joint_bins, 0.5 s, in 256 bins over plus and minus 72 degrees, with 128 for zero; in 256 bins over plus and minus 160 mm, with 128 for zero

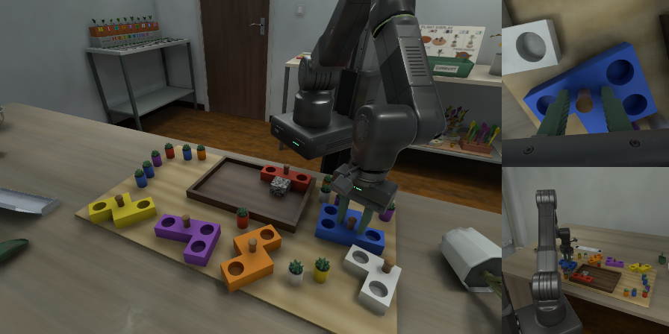R joints -67 50 82 0 47 50, 331 463 54, 0 0 -100, 29 -96 0, 36. Torso joints 416. Base. Camera 715 707 454, -40 -74 -54, -88 48 0

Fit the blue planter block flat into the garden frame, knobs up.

128 128 128 128 128 128 0 128 128 128 128
